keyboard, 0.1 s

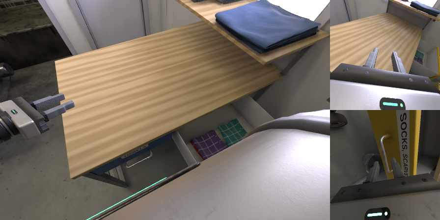R 400 614 76, -28 79 55, -36 -62 70, 34. L -302 336 248, 53 35 77, 82 0 -57, 39. Base. Head -26 57. Camera 1341, 0 84 54, 100 0 0

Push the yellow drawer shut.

R> a2 f6 w5 x6
